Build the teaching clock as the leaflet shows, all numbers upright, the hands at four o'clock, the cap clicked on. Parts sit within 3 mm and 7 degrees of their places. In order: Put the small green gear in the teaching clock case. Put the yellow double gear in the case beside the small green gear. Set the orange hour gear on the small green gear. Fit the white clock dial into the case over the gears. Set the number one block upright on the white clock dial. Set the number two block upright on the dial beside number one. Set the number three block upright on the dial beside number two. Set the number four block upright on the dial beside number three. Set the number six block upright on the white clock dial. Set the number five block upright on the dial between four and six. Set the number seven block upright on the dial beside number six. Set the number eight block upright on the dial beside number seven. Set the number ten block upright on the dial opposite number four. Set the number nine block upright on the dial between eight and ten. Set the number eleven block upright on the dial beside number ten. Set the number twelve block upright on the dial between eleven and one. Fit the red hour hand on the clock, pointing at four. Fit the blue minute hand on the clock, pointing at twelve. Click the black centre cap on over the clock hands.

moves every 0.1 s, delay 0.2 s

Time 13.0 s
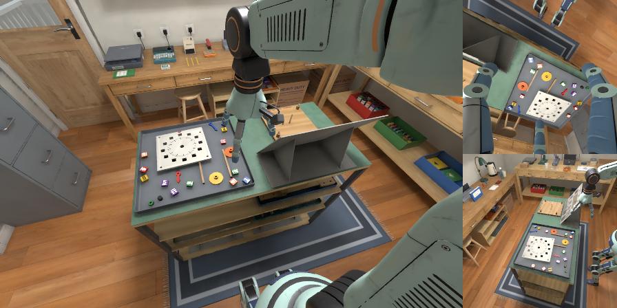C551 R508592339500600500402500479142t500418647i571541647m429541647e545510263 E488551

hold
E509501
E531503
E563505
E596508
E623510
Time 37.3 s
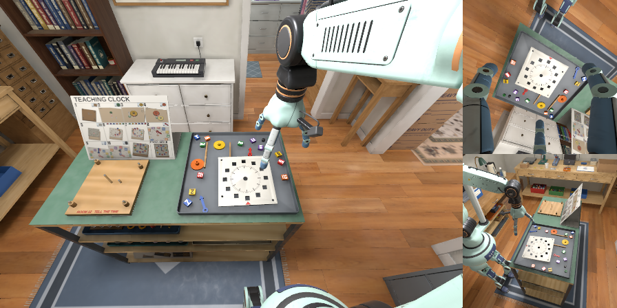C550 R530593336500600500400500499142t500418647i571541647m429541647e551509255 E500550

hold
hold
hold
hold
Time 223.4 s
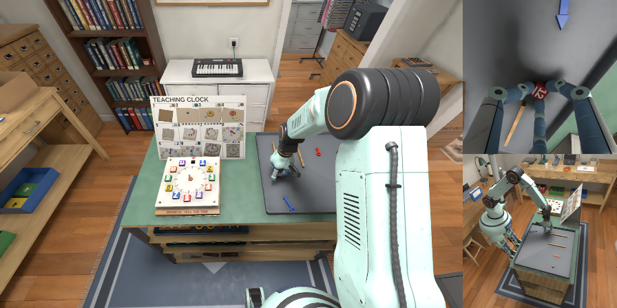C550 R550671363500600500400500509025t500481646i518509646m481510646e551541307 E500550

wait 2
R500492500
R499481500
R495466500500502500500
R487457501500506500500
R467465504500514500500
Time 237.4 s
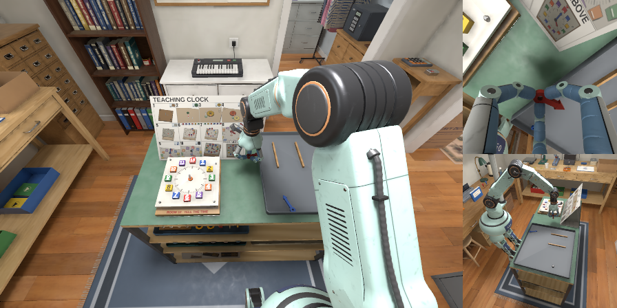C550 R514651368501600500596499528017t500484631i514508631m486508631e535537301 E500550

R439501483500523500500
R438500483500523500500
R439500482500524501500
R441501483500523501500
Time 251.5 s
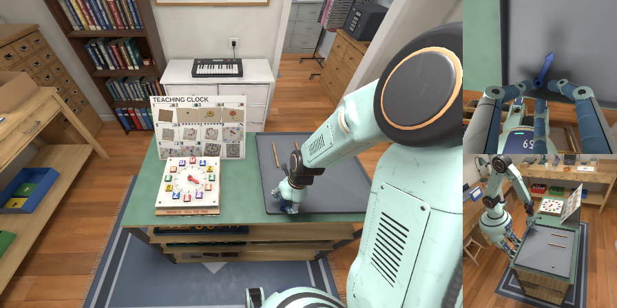C550 R551664325500600500595500468032t500476647i521512647m479512647e552523287 E500550

R500493500500492500500
R499494501500483500500
R497498501500475500500
R497500501500469500500
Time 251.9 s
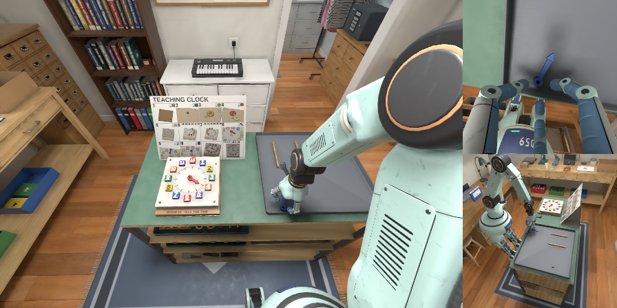C550 R551663326500600500597500477043t500470647i525515647m475515647e552522286 E500550

R497500501500466500500
R497500501500466500500
R497500501500468500500
R497500501500471500500
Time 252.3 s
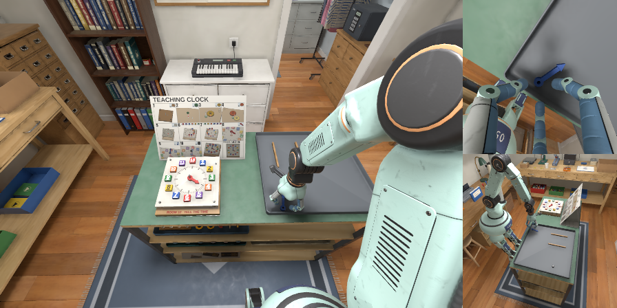C550 R550662326500600500597500524046t500469647i526516647m473516647e551522285 E500550

R498501501499477500500
R499505501499486500500
R499507500500493500500
R500505500
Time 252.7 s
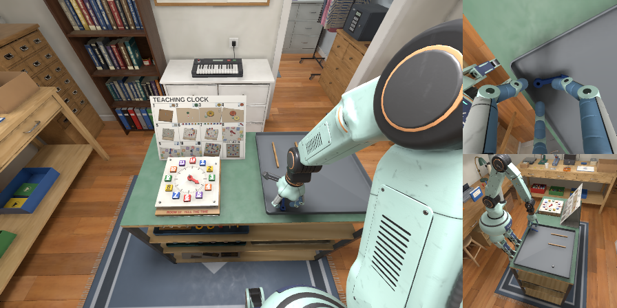C550 R549663326500600499581500559046t500469647i526516647m473516647e551522286 E500550

R500502500
hold
hold
R499504502
R499510504
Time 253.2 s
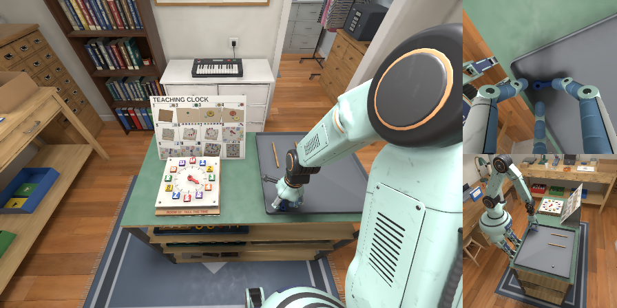C550 R549665326500600500578500562046t500469647i526516647m473516647e550524288 E500550

R499515504500499500500
R499517503
R499515501
R500509500t500506500i495497500m506496500
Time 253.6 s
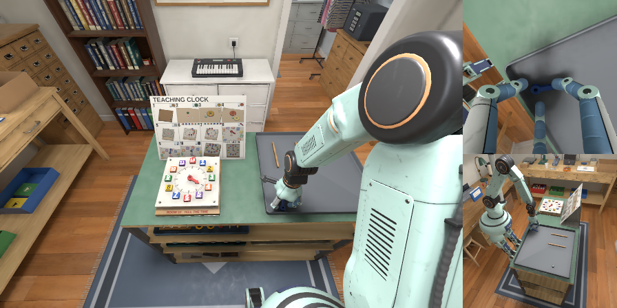C550 R549668328500600500578500562046t500469647i527516647m473516647e550526291 E500550

R501504497t500512500i489494500m511493500
R501502495t500512500i489493500m511493500
R500500496t500502499i497498499m503498499
Rt500504498i494497497m506496497
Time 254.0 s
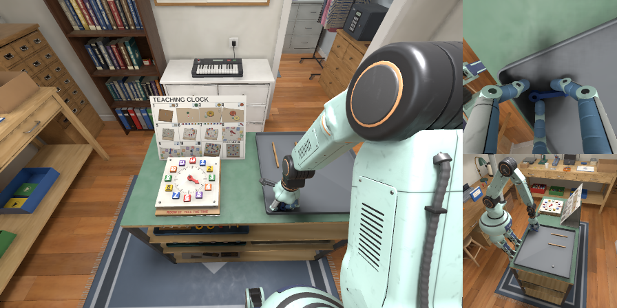C550 R548673328500600500578500563040t500472647i525514647m476514647e550529295 E500550

Rt500504499i495497498m506496498
hold
Rm504497499
Rt500503499i499500500m504497498
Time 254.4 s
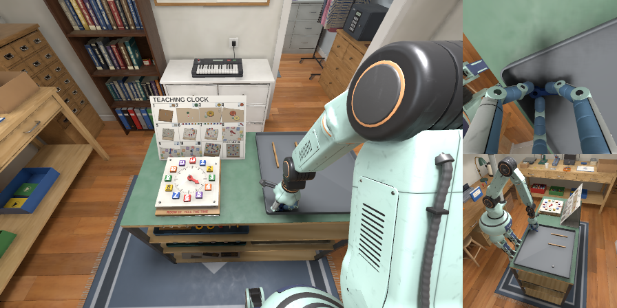C550 R549673326500600500578500563021t500481646i515509645m484509646e550529295 E500550

R501501501
R504501505i500501500
R507501509
R510501512
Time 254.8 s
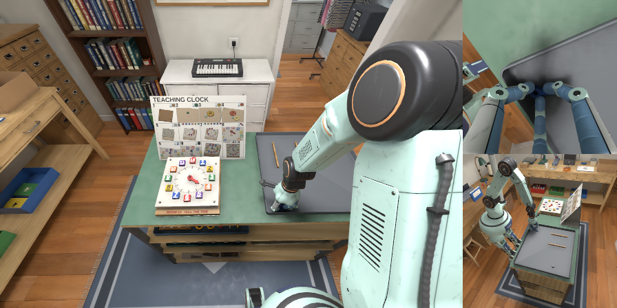C550 R549673327500600500578500563018t500481647i513507645m485509646e550529295 E500550

R511500515
R511500515m502496498
R511500516
R510500513
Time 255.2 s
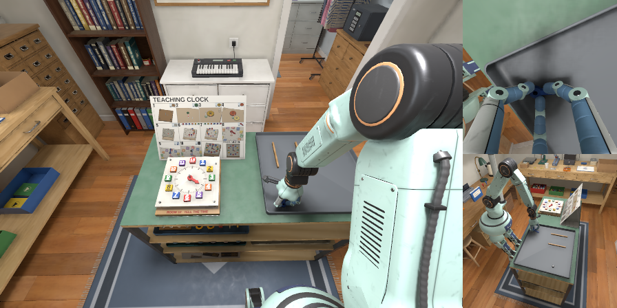C550 R552673331500600500578500563019t500481647i514507645m485509646e552530296 E500550

R508500509
R504500506
Rt500504498i499499499m502498499
hold
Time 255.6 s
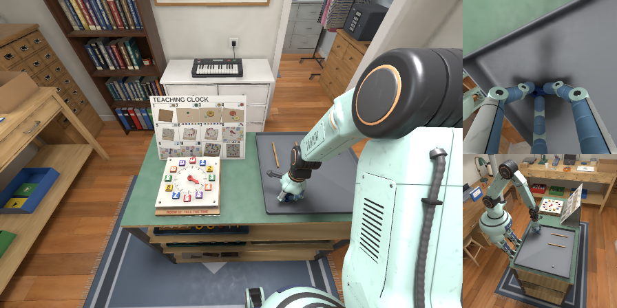C550 R556673337500600500578500563018t500481646i514508645m485508646e554532298 E500550

hold
Rt500501500m501499500
Rt500499501i500501501m500499500
Rt500497501i503502501m498501500
Rt500495500i505503501m496502500
Rt500488500i510506501m490506500
Rt500489500i510506501m490506501
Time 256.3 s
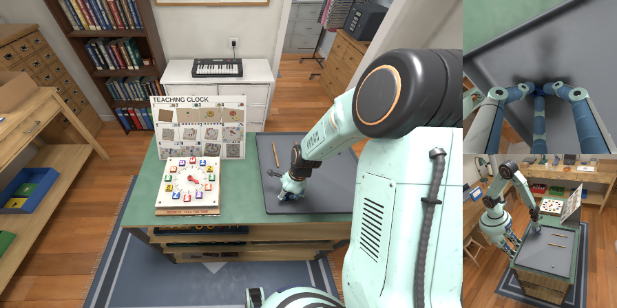C550 R557673337500600500578500563020t500481647i514508645m484509646e554532298 E500550

Rt500493500m493505501
Rt500498500i505503500
Ri502501500
hold
